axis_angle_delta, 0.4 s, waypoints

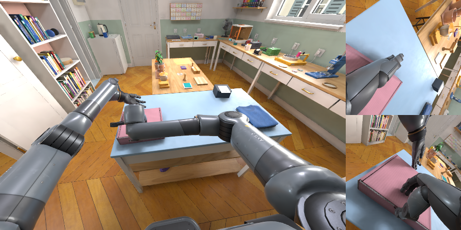R 562 106 86, -6 1 -100, 100 4 -6, 45, tips 17 17 123, 26 77 125, 6 79 125, -15 78 121. L 777 70 151, 4 -100 -3, -42 -4 91, 22, tips 58 -103 74, 32 -129 104, 6 -153 102, -22 -144 97. Base. Head -9 43. Camera 132 -12 580, 72 -11 -68, -15 -99 0

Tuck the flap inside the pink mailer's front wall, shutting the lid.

right position: -0.1 0.0 -0.2; rotation: -0.16 0.99 0.01 2.5; gripper: 4.4; thumb: 0.0 0.1 0.0; index: 0.0 0.1 0.0; middle: 0.0 -0.1 0.0; ring: 0.0 0.0 0.0
left position: 0.0 0.0 0.0; rotation: -0.39 0.82 0.42 0.1; gripper: 2.2; thumb: 0.1 0.0 0.0; index: 0.0 0.0 -0.1; middle: 0.0 0.0 0.0; ring: 0.0 0.0 0.0
base: 0.0 0.0 0.0
head: -0.1 0.0
